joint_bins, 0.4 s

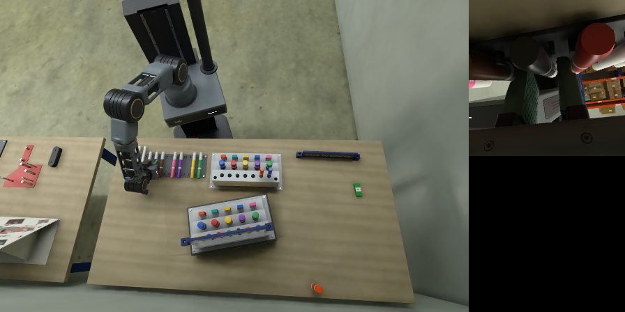R joints 32 57 94 -11 74 -7, 339 -215 887, -68 21 -71, -30 -95 1, 22. Torso joints 590. Base. Camera 834 122 1934, -38 4 -92, 26 96 -6

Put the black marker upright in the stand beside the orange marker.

128 128 128 128 128 128 4 128 128 128 128
